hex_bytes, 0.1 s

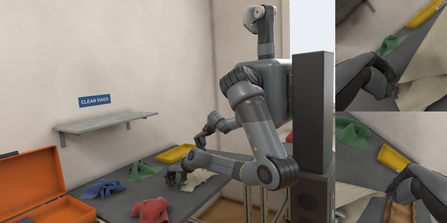R 161 411 1262, 1 100 0, -64 1 77, 0, tips 15 42 124, 24 49 125, 6 47 124, -13 48 121. L 4 481 1017, -18 97 18, 69 25 -68, 20, tips 17 -29 124, 25 -65 124, 6 -65 124, -14 -66 121. Base. Camera 502, -1 13 99, 100 8 0

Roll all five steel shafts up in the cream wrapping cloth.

800800800800800800FFF800800800800800800800800800800800800800800800800800800BEA800800800800800800800800800800800800800800800
